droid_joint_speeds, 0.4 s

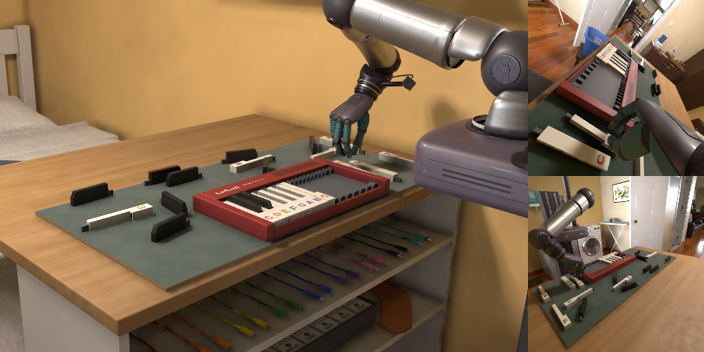R joints -2 77 -61 81 -94 -99 22, 502 -174 65, 0 0 -100, 10 100 0, 9, tips 15 36 123, 23 60 125, 6 60 124, -10 40 64, -21 39 57. Torso joints 728. Base. Camera -356 1037 496, 65 -69 -32, -72 -69 3

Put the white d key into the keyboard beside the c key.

[0.00, 0.01, 0.01, 0.00, 0.01, 0.01, 0.00, 0.80, 0.000, 0.000, 0.000, 0.000, 0.000, 0.000, 0.000, 0.000, 0.000, 0.000, 0.000, 0.000, 0.000, 0.000, 0.000, 0.000, 0.000, 0.000, 0.000]
